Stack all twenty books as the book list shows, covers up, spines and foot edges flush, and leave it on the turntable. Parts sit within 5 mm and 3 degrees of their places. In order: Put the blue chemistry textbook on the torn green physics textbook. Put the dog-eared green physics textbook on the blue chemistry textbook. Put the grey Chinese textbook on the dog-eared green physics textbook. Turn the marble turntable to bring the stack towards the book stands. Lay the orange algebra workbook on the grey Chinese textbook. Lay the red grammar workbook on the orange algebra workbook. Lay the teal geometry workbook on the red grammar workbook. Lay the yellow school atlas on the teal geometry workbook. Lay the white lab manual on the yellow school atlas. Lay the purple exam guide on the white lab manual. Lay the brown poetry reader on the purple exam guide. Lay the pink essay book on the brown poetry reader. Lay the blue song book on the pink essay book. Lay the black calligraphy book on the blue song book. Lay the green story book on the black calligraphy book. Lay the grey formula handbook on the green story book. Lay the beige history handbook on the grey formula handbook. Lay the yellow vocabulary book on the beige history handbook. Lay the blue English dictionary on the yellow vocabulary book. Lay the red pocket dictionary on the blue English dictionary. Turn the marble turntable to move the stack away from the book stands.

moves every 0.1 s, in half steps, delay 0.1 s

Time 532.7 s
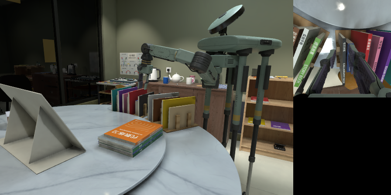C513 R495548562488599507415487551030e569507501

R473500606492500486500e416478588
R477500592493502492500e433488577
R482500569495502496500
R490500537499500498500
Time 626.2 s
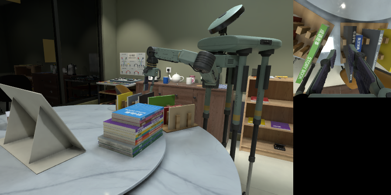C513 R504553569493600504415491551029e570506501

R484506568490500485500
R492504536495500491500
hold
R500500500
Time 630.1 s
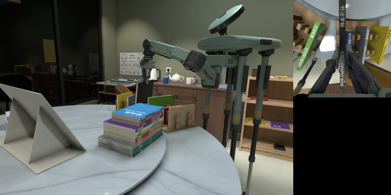C513 R500541567488599507415486551011e568507501

R489504388519500531500
R494502387519500531500
R494502387519500531500
R499504389519498531500
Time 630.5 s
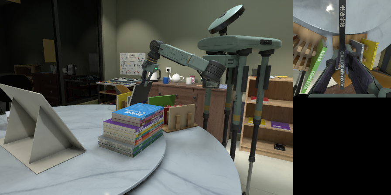C513 R498542544467592521421461548011e589520487

R504504389520498533500
R509504391520500533500
R514502390518500533500
R519502392519500531500
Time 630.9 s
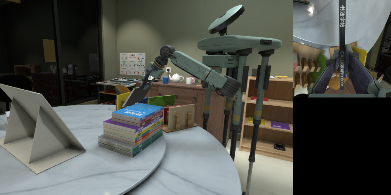C513 R498543521447578533433438540011e607540482

R522502393519500531500
R527504390519500531500
R530504395519500531500e531584520
R534502391520498533500
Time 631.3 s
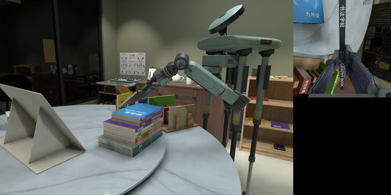C513 R504544496430557543451418530011e620562485

R536502394520500533500
R539502395519500531500
R539502399519500531500
R539502399519498531500
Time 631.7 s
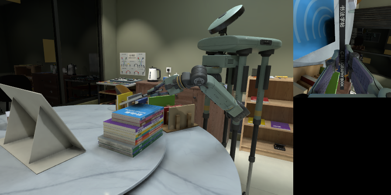C513 R510544477421537549469407519011e622571488

R537502405519498531500
R532502419516500525500
R525502437511500521500
R513500466507500512500
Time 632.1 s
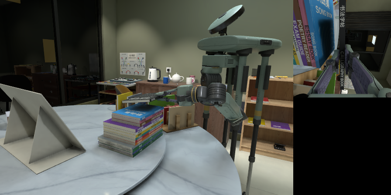C513 R518545457416513552489401506011e620576490

R503498489
hold
hold
R500498500501500502500
